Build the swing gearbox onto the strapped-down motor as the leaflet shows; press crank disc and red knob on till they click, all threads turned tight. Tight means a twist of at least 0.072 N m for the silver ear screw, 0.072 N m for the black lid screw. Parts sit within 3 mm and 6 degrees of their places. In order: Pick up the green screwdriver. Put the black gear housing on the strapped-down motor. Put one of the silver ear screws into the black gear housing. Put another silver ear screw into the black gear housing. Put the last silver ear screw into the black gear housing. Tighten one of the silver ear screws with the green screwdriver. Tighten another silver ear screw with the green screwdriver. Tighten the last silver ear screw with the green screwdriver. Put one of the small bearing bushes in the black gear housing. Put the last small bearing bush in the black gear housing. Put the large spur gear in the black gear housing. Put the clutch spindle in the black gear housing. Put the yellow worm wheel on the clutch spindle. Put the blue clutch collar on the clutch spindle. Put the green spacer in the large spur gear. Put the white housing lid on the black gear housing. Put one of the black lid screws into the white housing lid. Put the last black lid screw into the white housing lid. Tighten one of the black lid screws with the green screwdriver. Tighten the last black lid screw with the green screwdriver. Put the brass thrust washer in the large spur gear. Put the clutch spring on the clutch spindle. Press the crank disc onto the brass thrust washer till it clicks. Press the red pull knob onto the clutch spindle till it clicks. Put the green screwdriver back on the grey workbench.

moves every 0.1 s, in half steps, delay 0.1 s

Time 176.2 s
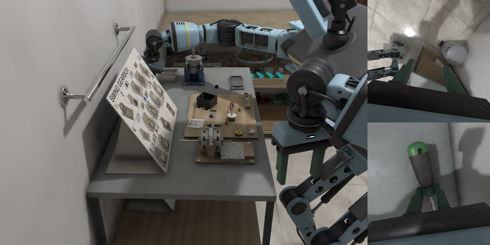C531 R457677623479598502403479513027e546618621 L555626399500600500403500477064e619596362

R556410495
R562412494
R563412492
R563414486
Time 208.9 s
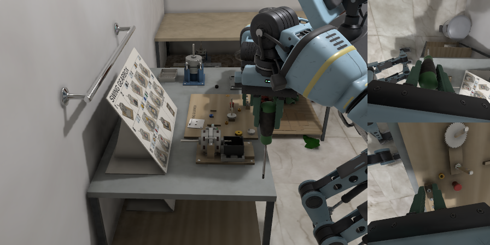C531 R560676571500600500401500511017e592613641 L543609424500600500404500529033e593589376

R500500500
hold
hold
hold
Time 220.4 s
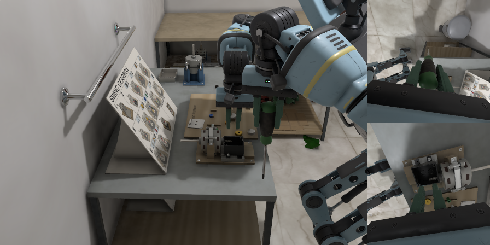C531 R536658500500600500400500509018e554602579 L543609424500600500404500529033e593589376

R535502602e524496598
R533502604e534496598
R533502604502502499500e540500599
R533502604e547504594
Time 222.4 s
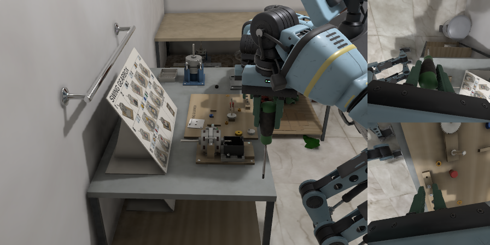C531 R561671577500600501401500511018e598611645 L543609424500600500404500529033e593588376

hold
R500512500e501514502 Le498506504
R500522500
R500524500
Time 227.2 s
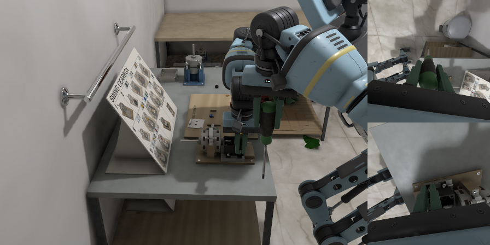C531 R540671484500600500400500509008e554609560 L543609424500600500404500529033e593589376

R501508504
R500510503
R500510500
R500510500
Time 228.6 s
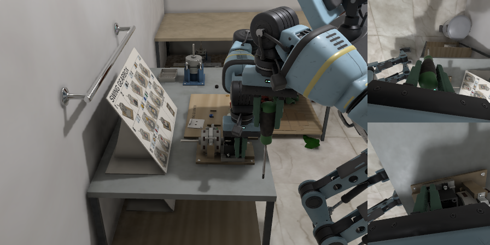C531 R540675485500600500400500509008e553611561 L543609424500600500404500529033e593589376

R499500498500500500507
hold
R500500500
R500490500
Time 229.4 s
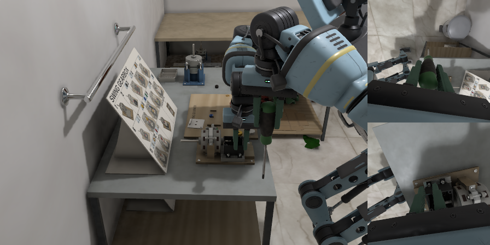C531 R540666486500600500400500509018e554608562 L543609424500600500404500529033e593589376

R514462573
R519488594
R521498603
R521500603
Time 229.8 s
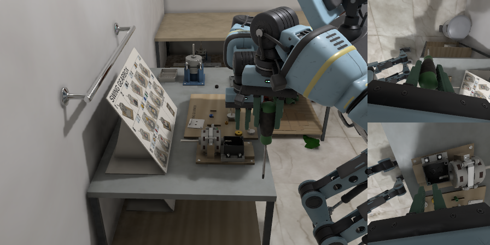C531 R543658499500600500400500509018e554603576 L543609424500600500404500529033e593589376

R522502602e521494600
R522502602
R522500602
R521500603502502499500
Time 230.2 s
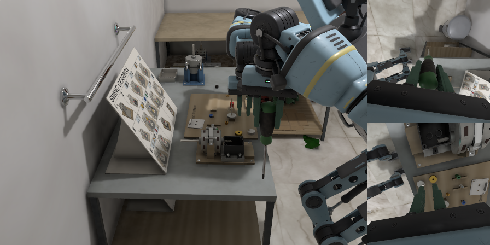C531 R548658524499600500400500509018e559602598 L543609424500600500404500529033e593589376

R521502600
R521502600
R522500602e563508590
R522500602e574506588
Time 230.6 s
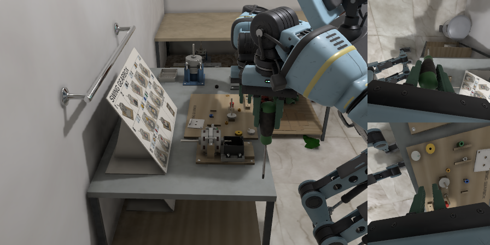C531 R553658546500600500400500510018e569604619 L543609424500600500404500529033e593589376

R522500602e579508581
R521500600e584512575
R519500601500502500500e591514568
R519504597e590516559
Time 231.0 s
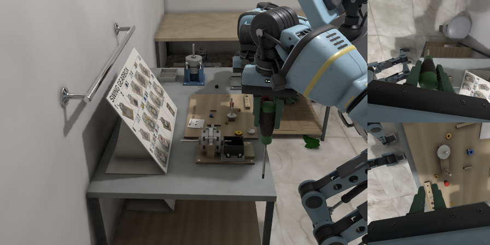C531 R557658568500600500401500510018e587606637 L543609424500600500404500529033e593589376

R518510585
R515522567
R508538539502500499500
R503548515
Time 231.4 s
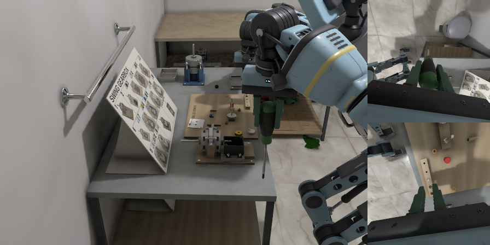C531 R561662585500600500401500511018e605610648 L543609424500600500404500529033e593589376

R500548503
R500538500
R500520500
hold
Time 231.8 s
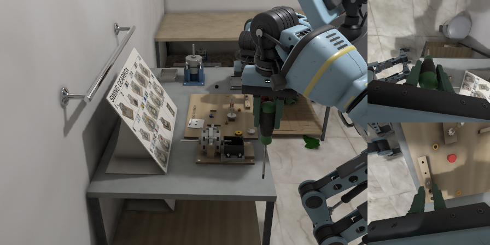C531 R561670586500600500401500511018e606614649 L543609424500600500404500529033e593589376

hold
R499510498
R499522498
R500524500
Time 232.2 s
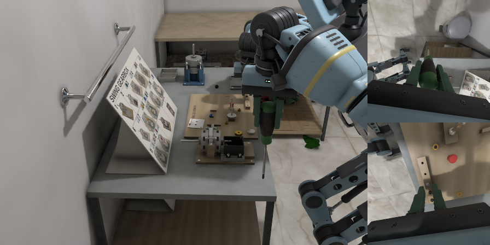C531 R561673586500600500401500511018e606614649 L543609424500600500404500529033e593589376

R500520500
R500512500
hold
hold
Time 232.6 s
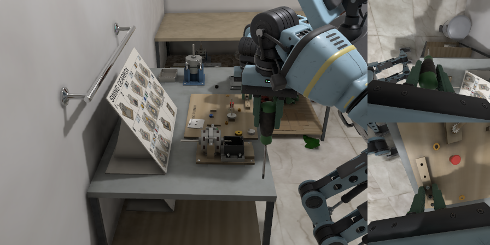C531 R561676586500600500401500511018e606616649 L543609424500600500404500529033e593589376

R500500500500500500482
hold
hold
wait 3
R500474500
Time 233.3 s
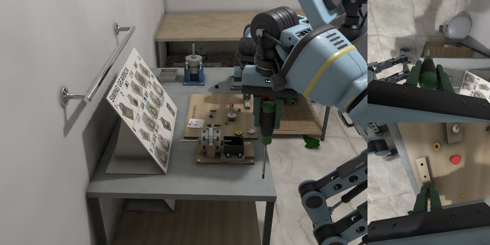C531 R561676586500600500401500511008e606616649 L543609424500600500404500529033e593589376

R500444500
R499418498e500468500 Le498500501
R499410491
R489428459
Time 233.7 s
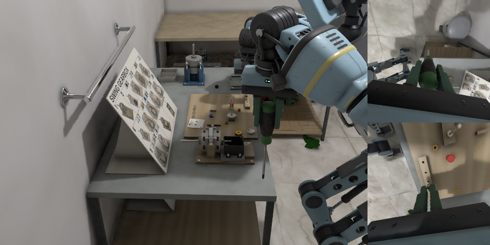C531 R561666586500600500401500511008e606612649 L543609424500600500404500529033e593589376

R477458426
R472484407e405476444
R470494401e405476434 Le503496500
R472500400e413482431
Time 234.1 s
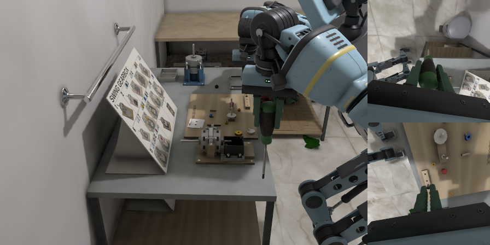C531 R557655572500600501401500511008e592606641 L543609424500600500404500529033e593589376

R472500400e418488425
R468498398498498501500e423484415
R471500399
R471498399
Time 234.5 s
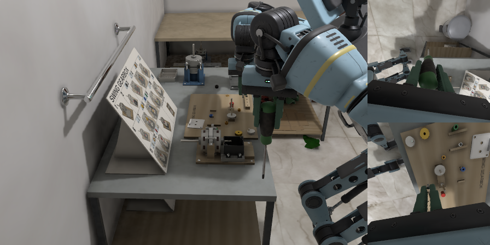C531 R550655551501600500401501510008e573602624 L543609424500600500404500529033e593589377

R470500401
R469500400
R472500400500498500500
R472500400e468492403
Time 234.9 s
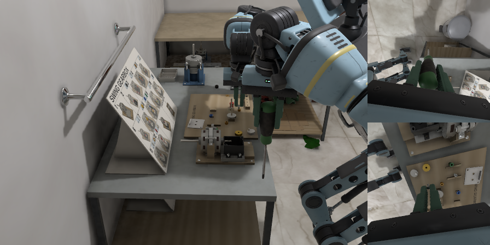C531 R544655528500600500401500510008e561601604 L543609424500600500404500529033e593589376

R472504407
R478518427
R485536454
R492548479
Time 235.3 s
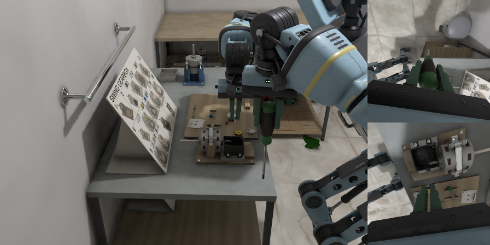C531 R539655510501600501400501509008e555601584 L543609424500600500404500529033e593589377

R497554495498500501500
R500550500
R501544502
R500526500
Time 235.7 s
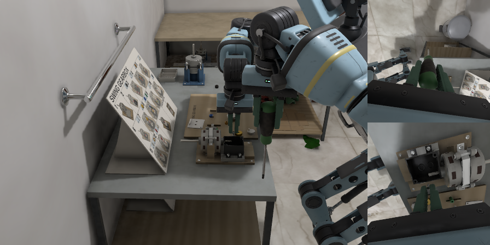C531 R537667506500600500400500509008e554607582 L543609424500600500404500529033e593589377

hold
hold
hold
R500502500
R500504500
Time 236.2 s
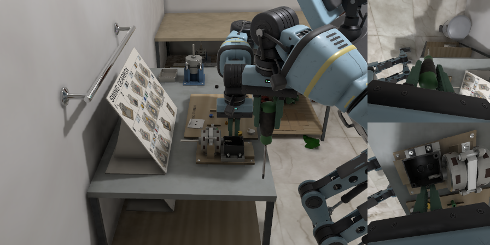C531 R537670506500600500400500509008e554609582 L543609424500600500404500529033e593589377

R499506498
R499508498
R500508497
R502510499
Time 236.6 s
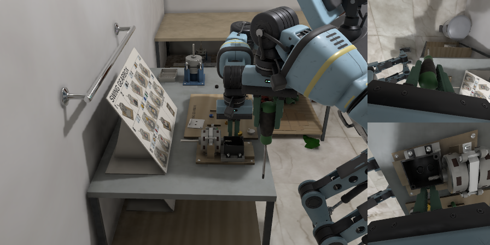C531 R537672506500600500400500509008e554610581 L543609424500600500404500529033e593589377

R500510500
R498510501
R500510500
R501512502
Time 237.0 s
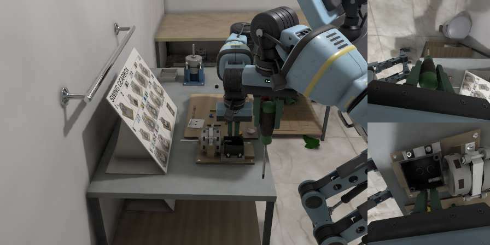C531 R537674506500600500400500509008e553611581 L543609424500600500404500529033e593589377

R500510500
hold
R500500500
hold
hold
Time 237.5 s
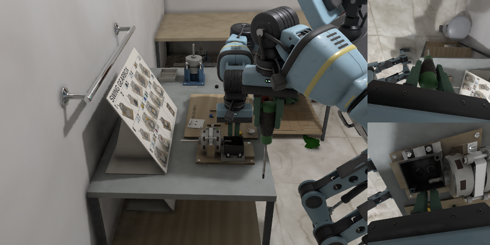C531 R537675506500600500400500509008e553612581 L543609424500600500404500529033e593589377

hold
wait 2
R500500500500500500510
R500500500500500500507
hold
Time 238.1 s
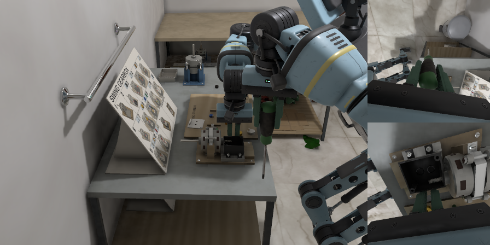C531 R537675506500600500400500509015e553612581 L543609424500600500404500529033e593589377

hold
R500488500
R500464500
R500438507500500500537
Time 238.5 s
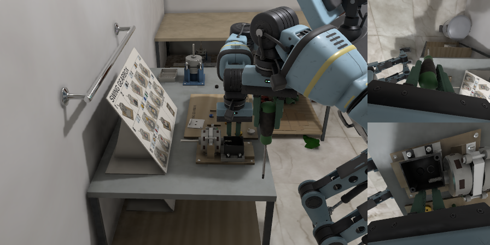C531 R537673506500600500400500509015e553611581 L543609424500600500404500529033e593589377

R500420517
R499424537
R498450570
R499476596
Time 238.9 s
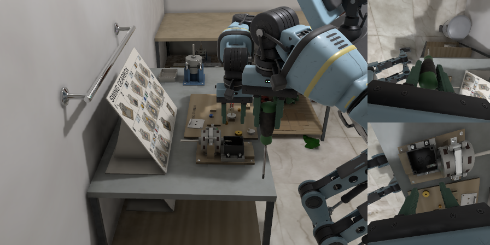C531 R537657511500600500400500509052e555604585 L543609424500600500404500529033e593589377

R499488603
R499490603e537492591
R498490602
R498490602
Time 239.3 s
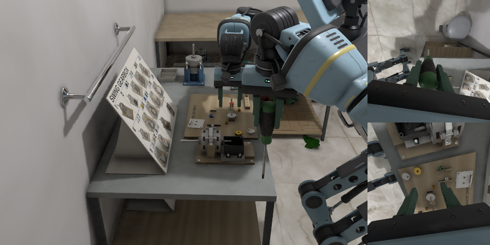C531 R537654534500600500400500509052e561602605 L543609424500600500404500529033e593589376

R499490603
R499490603
R498490602
R498490602 L501500512
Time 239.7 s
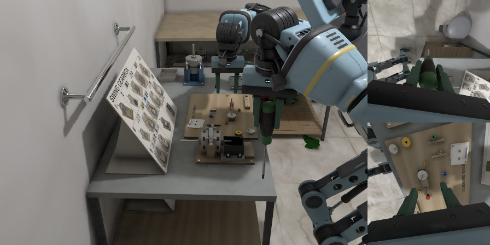C531 R536652556500600500400500509052e572603622 L543609424500600500404500529033e593589376

R498490599e557502558 L498500536e493498505
R499498586 L494500565
R499516557 L493500588
R498522528 L492502601
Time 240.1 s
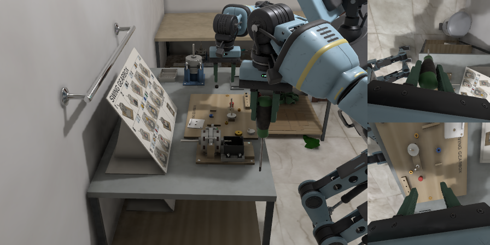C531 R536651574500600500400500509052e584605635 L543609432500600500404500529033e590587379

R500514510 L493504605
L495502604e456466560
L496502606
L495500604
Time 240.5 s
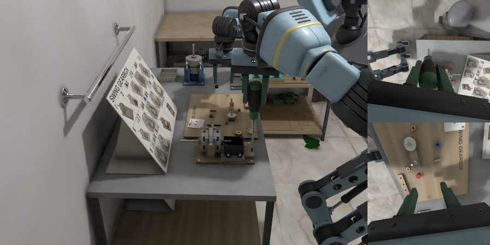C531 R536654578500600500400500509052e586606637 L542610457500600499404501529033e579580391

L493502605
L492502603
L493502602e469476581
L493502602
